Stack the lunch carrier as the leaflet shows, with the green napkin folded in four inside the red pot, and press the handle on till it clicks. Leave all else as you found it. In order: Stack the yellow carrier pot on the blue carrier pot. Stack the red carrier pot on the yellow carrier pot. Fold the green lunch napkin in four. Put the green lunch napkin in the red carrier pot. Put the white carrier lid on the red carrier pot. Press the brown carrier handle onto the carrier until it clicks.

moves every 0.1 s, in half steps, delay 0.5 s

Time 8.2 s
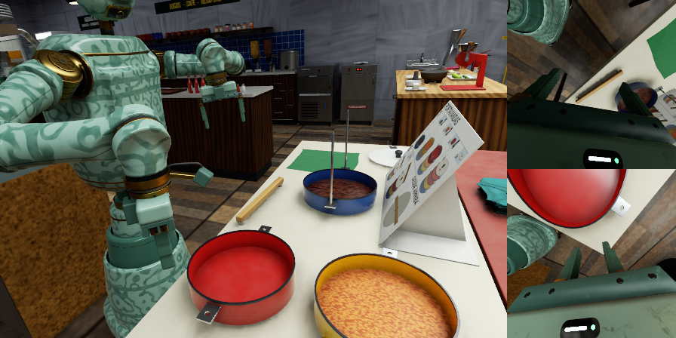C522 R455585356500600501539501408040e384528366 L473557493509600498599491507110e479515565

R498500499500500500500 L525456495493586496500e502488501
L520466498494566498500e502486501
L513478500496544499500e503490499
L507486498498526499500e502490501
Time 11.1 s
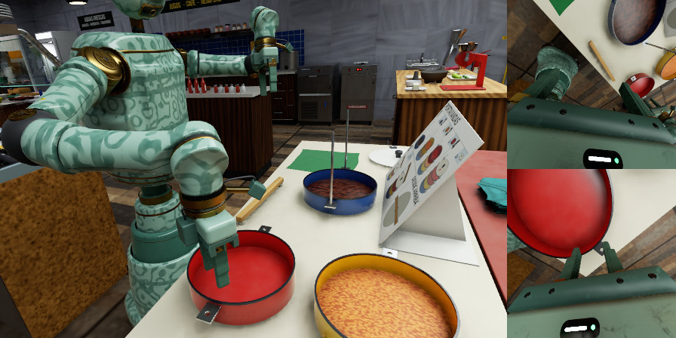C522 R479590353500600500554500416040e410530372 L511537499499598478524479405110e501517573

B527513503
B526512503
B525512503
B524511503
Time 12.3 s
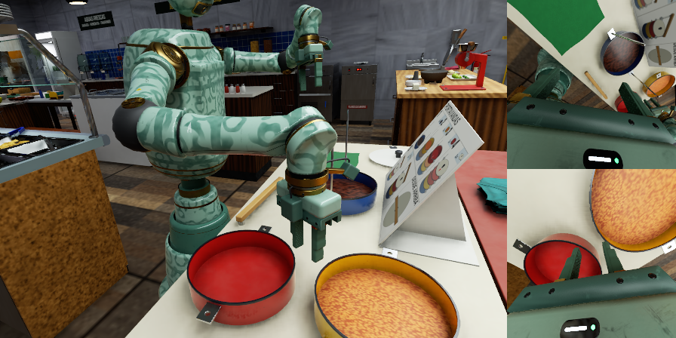C522 R519590365500600500556500417040e449530383 L547537511500598478526479406110e535518586

B506503501
hold
hold
hold
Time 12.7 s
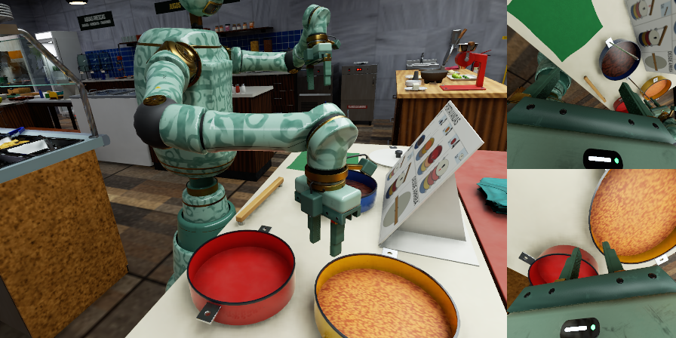C522 R527590368500600500556500417040e457530385 L554537514500598478527479406110e541518589

hold
hold
hold
hold
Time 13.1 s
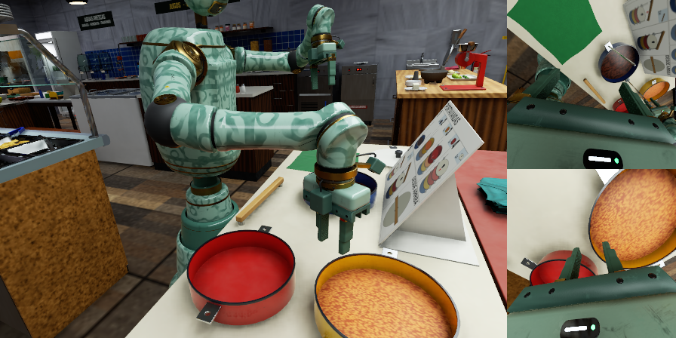C522 R531590369500600500557500418040e460530386 L557537515500598478527479406110e544518590

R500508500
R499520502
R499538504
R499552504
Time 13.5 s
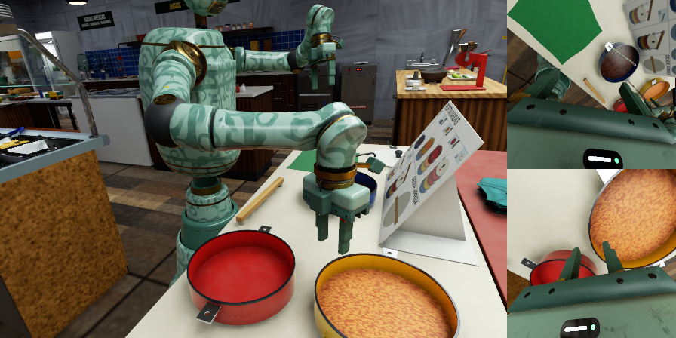C522 R530590369500600500557500418040e460530386 L557537515500598478527479406110e544518590

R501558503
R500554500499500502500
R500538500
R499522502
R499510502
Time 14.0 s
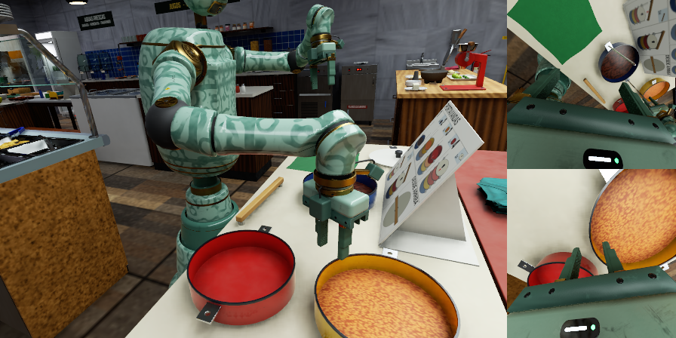C522 R530595369500600500556500417040e461531386 L557537515500598478527479406110e544518590

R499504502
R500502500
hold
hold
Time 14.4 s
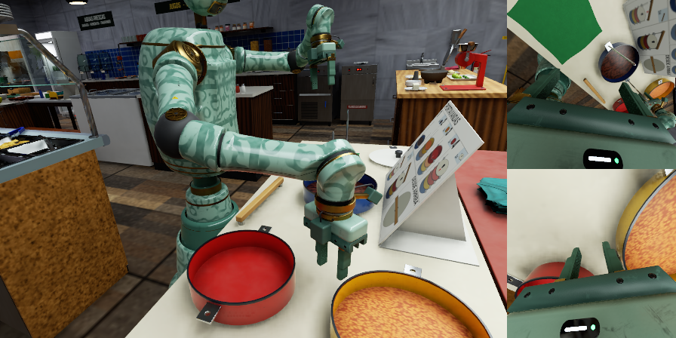C522 R530606369499600500557501418040e463537388 L557537515500598478527479406110e544518590

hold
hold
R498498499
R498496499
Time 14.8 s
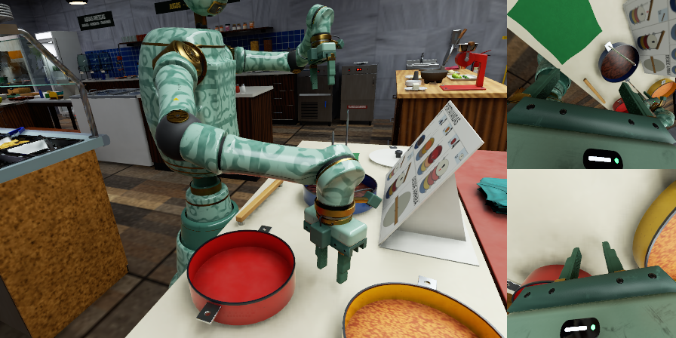C522 R530608370499600500557501418040e463538389 L557537515500598478527479406110e544518590

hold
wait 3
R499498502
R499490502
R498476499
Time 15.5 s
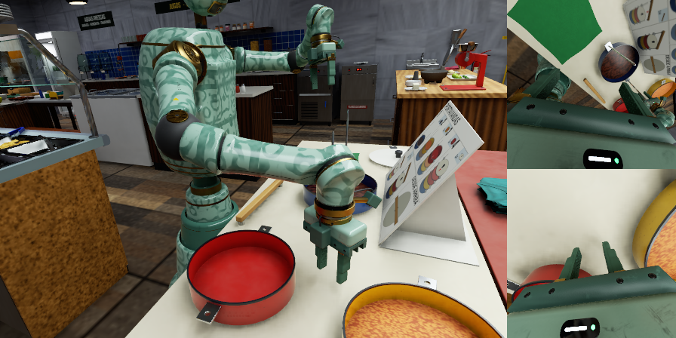C522 R530608369499600500557501418040e463537389 L557537515500598478527479406110e544518590

R502456494
R505442485
R513442458500502500500
R523452432500504500500
R527466427
R524476436500502500500
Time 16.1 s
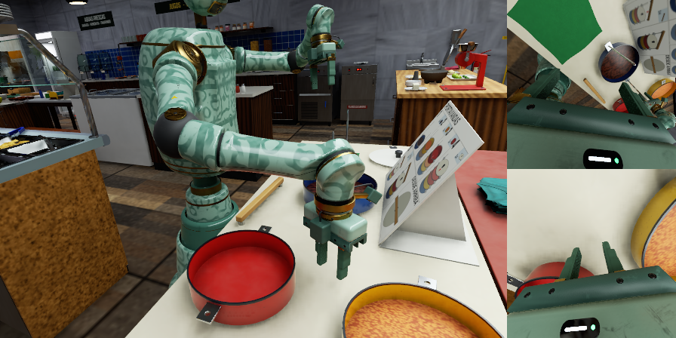C522 R530604369499600500557501418040e462536388 L557537515500598478527479406110e544518590

R516484457
R507490477498502499500
R504496489
R502498492
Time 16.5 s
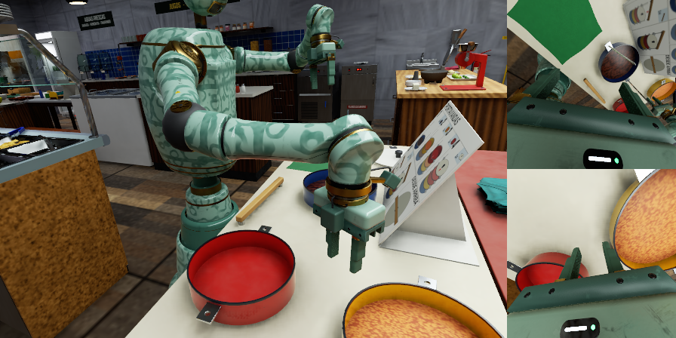C522 R534593359499600500555501417040e467533388 L557537515500598478527479406110e544518590

hold
hold
hold
hold
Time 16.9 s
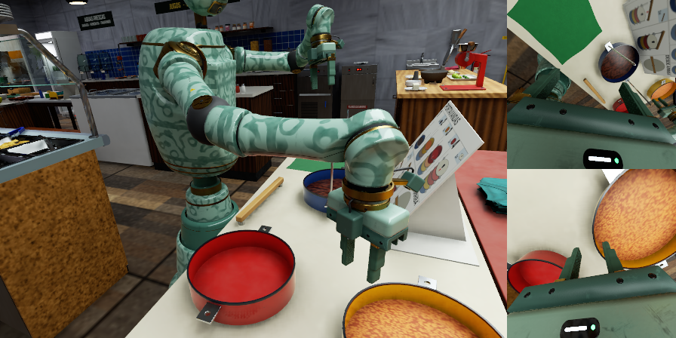C522 R537590351499600501554501416040e478532391 L557537515500598478527479406110e544518590

R500508500
R500520500
R500538500
R502552501
R502558501
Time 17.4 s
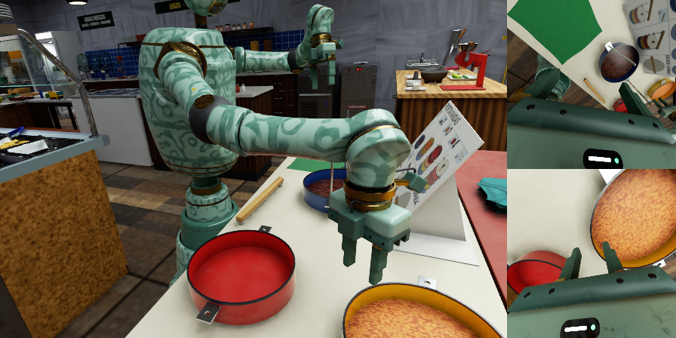C522 R537590350499600500554501416040e479532392 L557537515500598478527479406110e544518590

R500554500
R500540500
R500522500
R498510499
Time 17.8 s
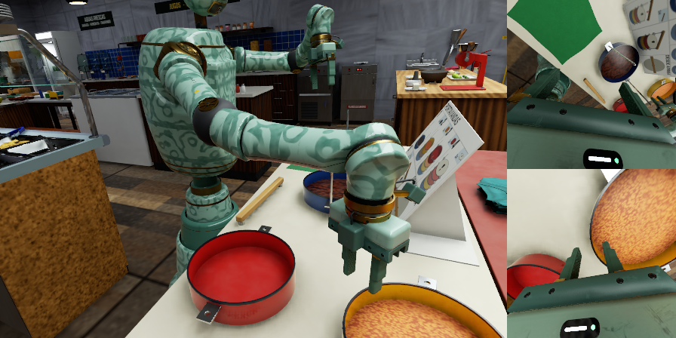C522 R538596350499600500554501416040e480533393 L557537515500598478527479406110e544518590

R500504500
R500502500
hold
hold
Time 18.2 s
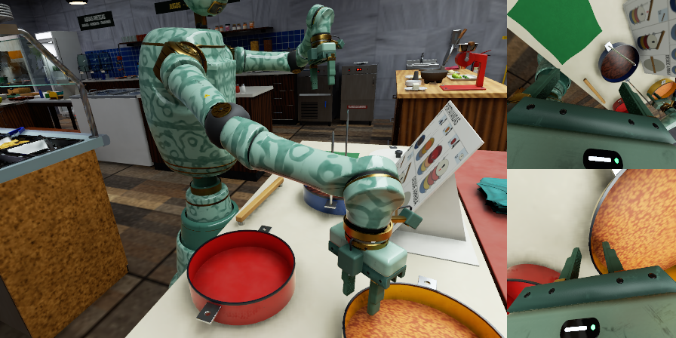C522 R538607350499600501554501416040e485536396 L557537515500598478527479406110e544518590

hold
R498498499500500500460
hold
hold
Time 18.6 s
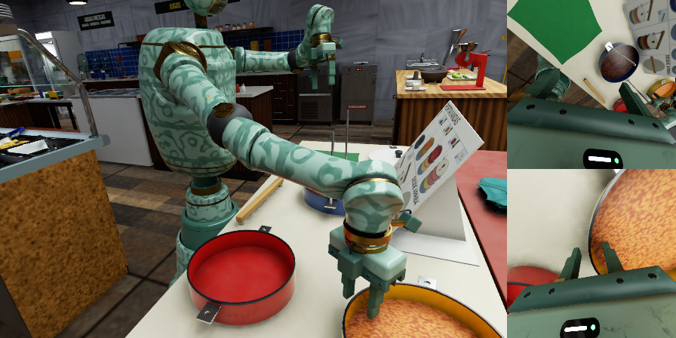C522 R538608350499600500554501416040e486536397 L557537515500598478527479406110e544518590

hold
hold
hold
R499492502
R499478502
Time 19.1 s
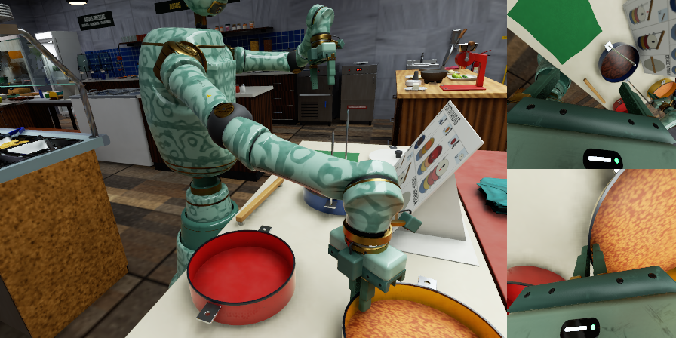C522 R538608350499600500554501416002e486536397 L557537515500598478527479406110e544518590

R497456510
R496430526
R490416545
R484412564
R480414578497496497500e421458463
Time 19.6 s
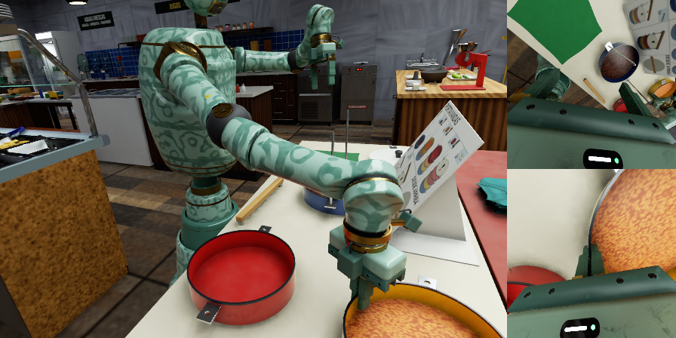C522 R538607350499600501554501416002e486537397 L557537515500598478527479406110e544518590

R481412582
R478414583499496497500
R479414581
R479414581499496497500
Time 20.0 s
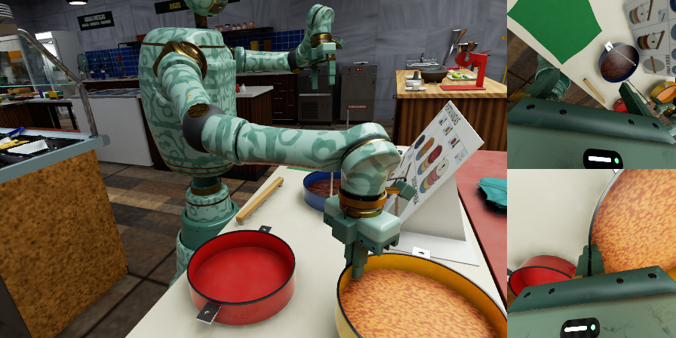C522 R536594357498600501554502416003e475535391 L557537515500598478527479406110e544517590

R481412582
R481412582499496497500
R481412582
R480416584497496495500
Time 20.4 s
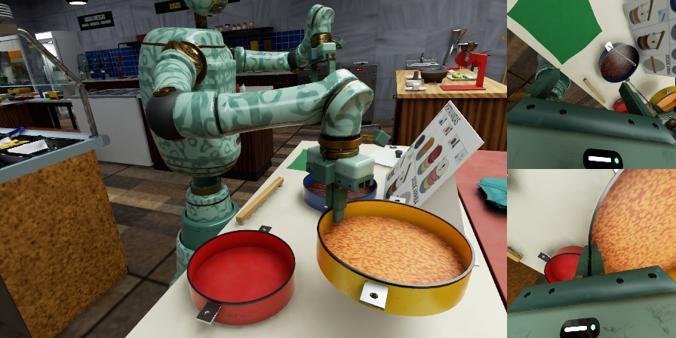C522 R531577375498600501555502417003e462526385 L557537515500598478527479406110e544518590

R485420588
R492426594497496497500
R500434601499494497500
R507448607e561466513
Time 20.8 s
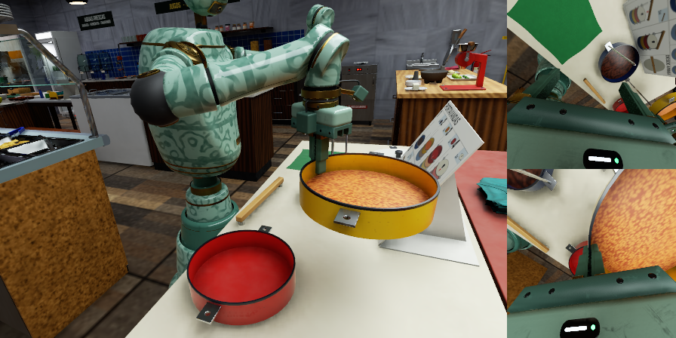C522 R527559392498600502556503417003e458519383 L557537515500598478527479406110e544517590

R514462611497496497500e566456516
R522472612497496497500e578452526
R530480612497496495500
R532486613497496495500
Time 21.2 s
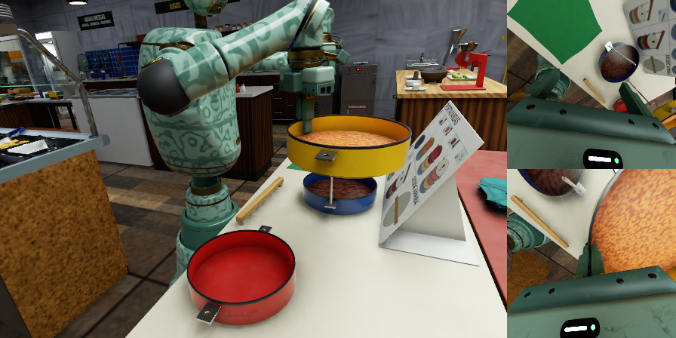C522 R524544411498600501557502418003e462514383 L557537515500598478527479406110e544517590

R532492613
R532494613497496495500
R534492613497496495500
R531494608e583492576
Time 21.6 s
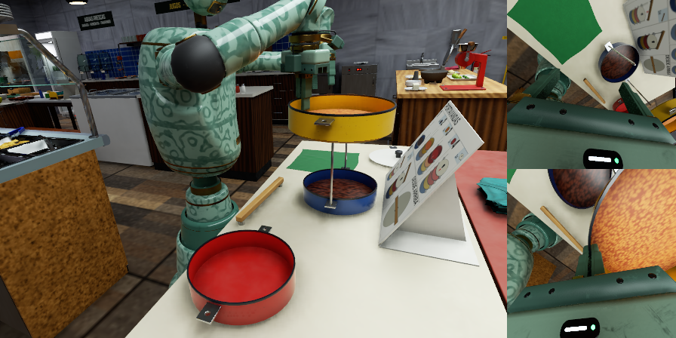C522 R528538435497600502559503420003e476507387 L557537515500598478527479406110e544517590

R529496601497498495500e571494574
R520502576
R511510539
R503512511
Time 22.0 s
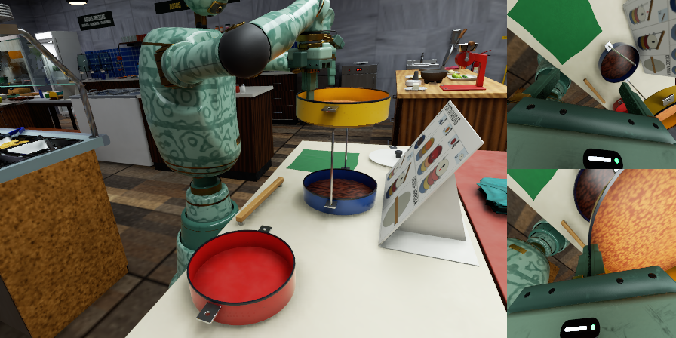C522 R535538458498600502561503421003e496503398 L557537515500598478527479406110e544517590

R499508502497500497500
R500500500
R500496500495500496500
R500494500
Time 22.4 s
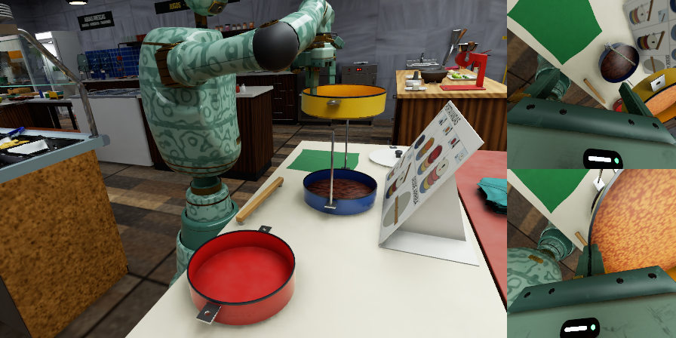C522 R540539477498600502563503422003e510502412 L557537515500598478527479406110e544517590

R498494499495500494500
hold
R500494500495500496500
hold
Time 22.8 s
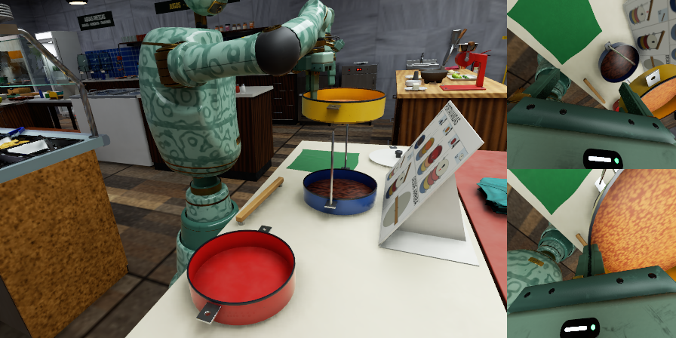C522 R541541478498600502563503422003e511504413 L557537515500598478527479406110e544517590

hold
R498506499495500494500
R498522499
R500542500493500496500
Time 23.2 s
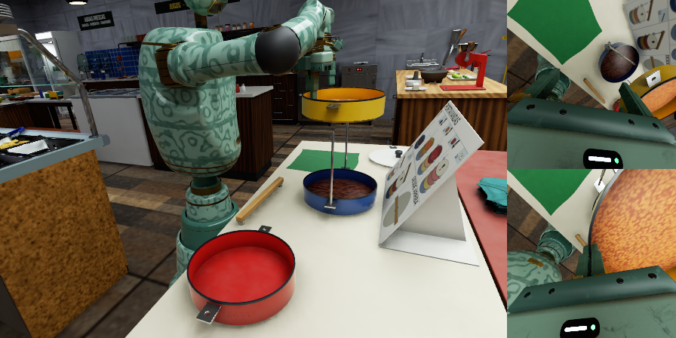C522 R541541477499600502563502422003e511504413 L557537515500598478527479406110e544518590

R501552498e503546503
R500546500493500496500e501546498
R500534500e500528500
R500520500e500512500
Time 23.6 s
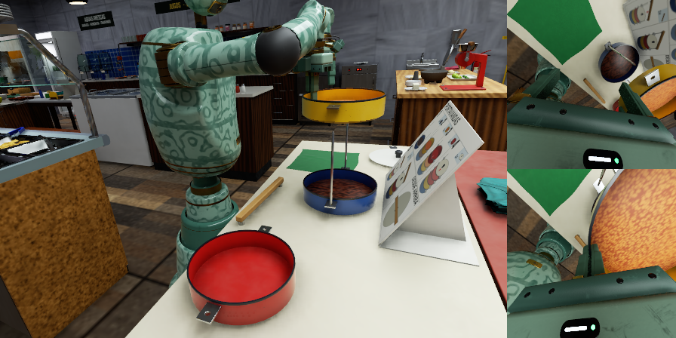C522 R541543478500600501563501422003e511504414 L557537515500598478527479406110e544518590

R498514499e499508497
R498516499e499510497
R500524500e498518499
R500540500e496534501
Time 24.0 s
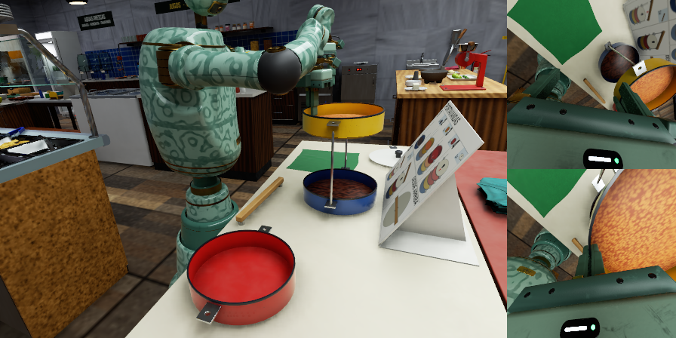C522 R541554477501600499563499422003e512513414 L557537515500598478527479406110e544518590

R500558500e493544502
R500568500e488552498
R500572500e485554502
R500572500e484554505
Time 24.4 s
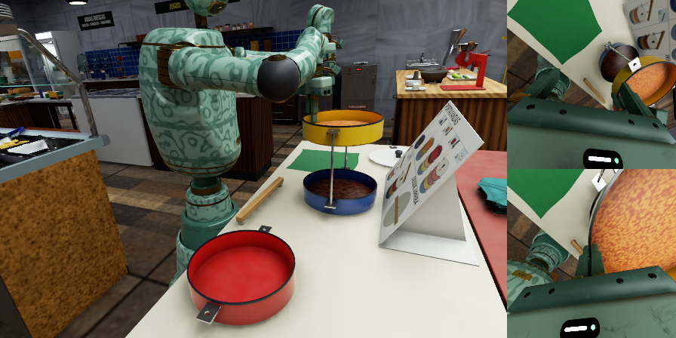C522 R541559477501600499563499422003e511517414 L557537515500598478527479406110e544518590

R497572501e482552505
R498570499e482550505
R500564500e483544507
R500546500e487532507
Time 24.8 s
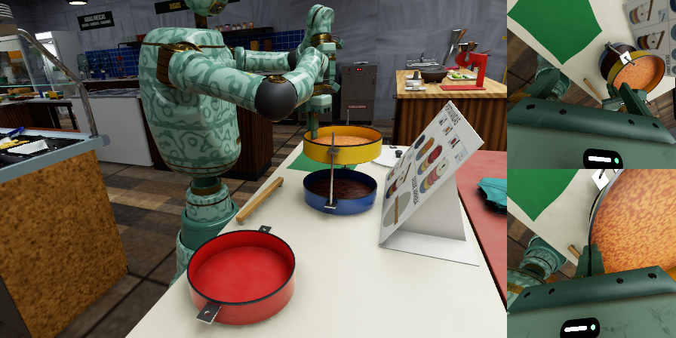C522 R541573477501600499563499422003e509528414 L557537515500598478527479406110e544518590

R500528500e492518504
R500510500e497506501
Re500498500
hold
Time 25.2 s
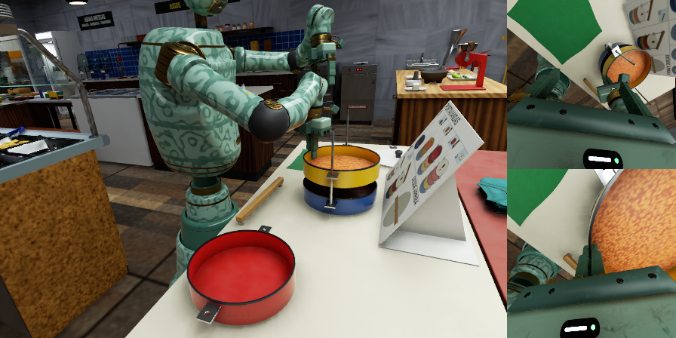C522 R541589477500600499563499422003e505540416 L557537515500598478527479406110e544518590

hold
R500500500500500500537
hold
hold
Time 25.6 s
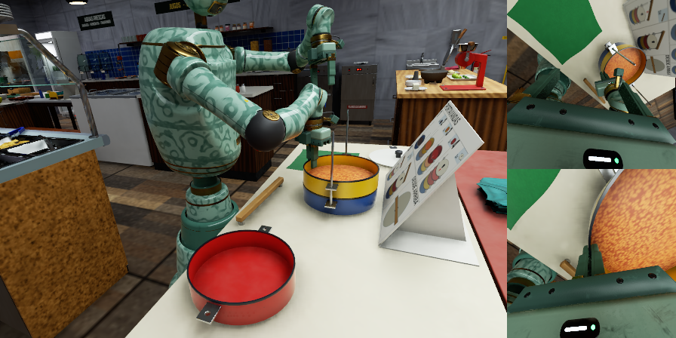C522 R541595478501600499563499422003e503545417 L557537515500598478527479406110e544518590

hold
R498492499
R498480499
R492464491500506500500
R482448478500516500500
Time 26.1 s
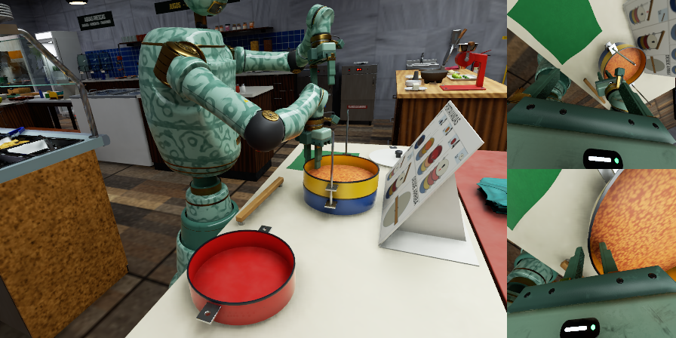C522 R541595478500600500563500422040e503546417 L557537515500598478527479406110e544518590

R465452451500532500500
R445474420500552500500
R432490401502564501500
R427496398501568503500
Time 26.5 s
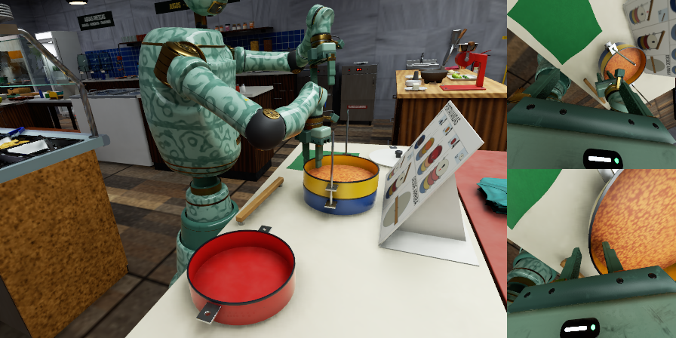C522 R541593478501600499563499422040e503544417 L557537515500598478527479406110e544518590

R430496396501568503500
R434496396501570503500
R442496390501572503500
R450498384499572502500
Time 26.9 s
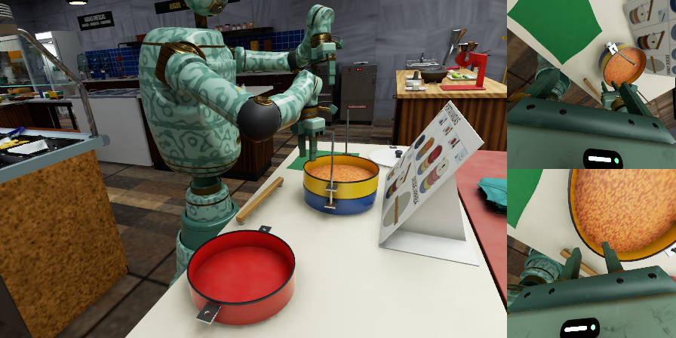C522 R534585467501600499543498410040e498536405 L557537515500598478527479406110e544518590

R464498380500570500500
R477498380500570500500
R488498377500570500500
R499498376500568500500
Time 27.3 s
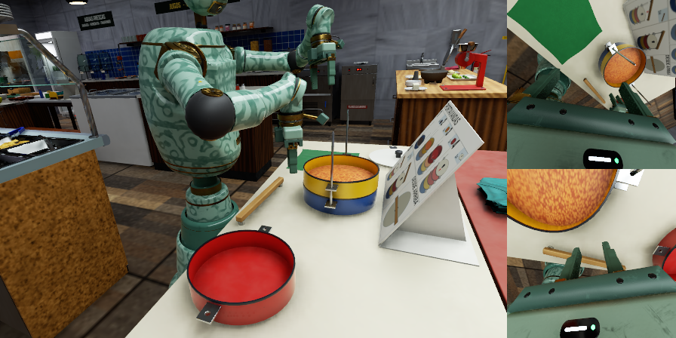C522 R520584445500600500493500400040e475527389 L557537515500598478527479406110e544518590

R503500377500568500500
R505500378500568500500
R506502387500562500500
R505508403498552499500
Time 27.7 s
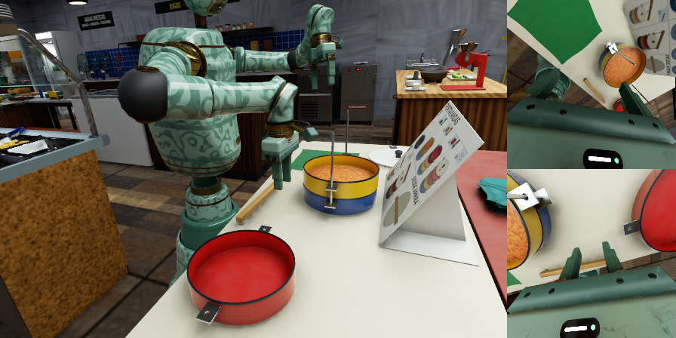C522 R512583420500600500443500418040e451516382 L557537515500598478527479406110e544518590

R502516434498536499500
R501522471498516499500
R501518496
R501510503
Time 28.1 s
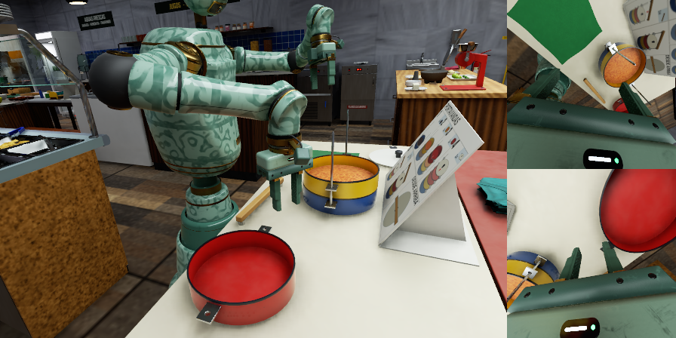C522 R512584393500600501410500456040e443510382 L557537515500598478527479406110e544518590

R499506502500500500500
hold
hold
hold
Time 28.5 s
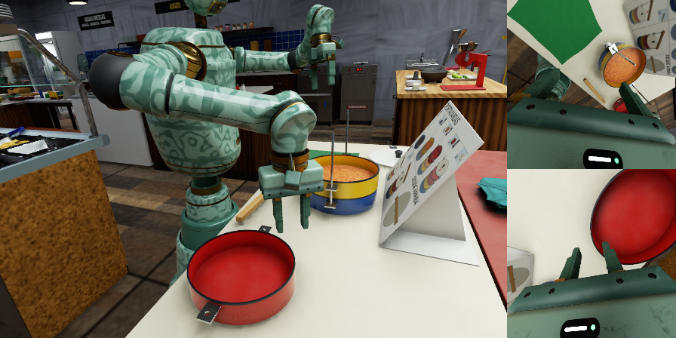C522 R513587378500600501401500483040e443511382 L557537515500598478527479406110e544518590

R499508502
R499520502
R498538499
R498554499
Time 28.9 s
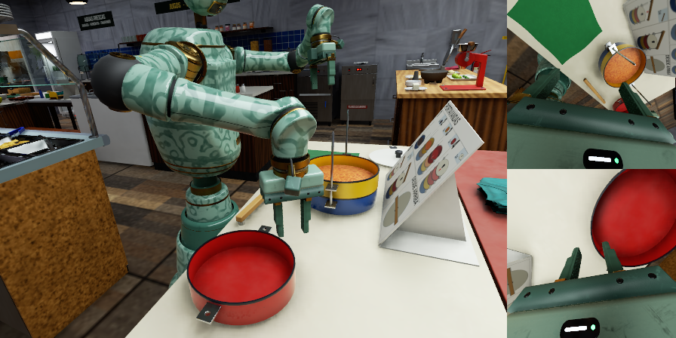C522 R513588378500600500401500483040e444511382 L557537515500598478527479406110e544518590

R497560501500500500500
R497556501
R500540500
R500524500
R498512499
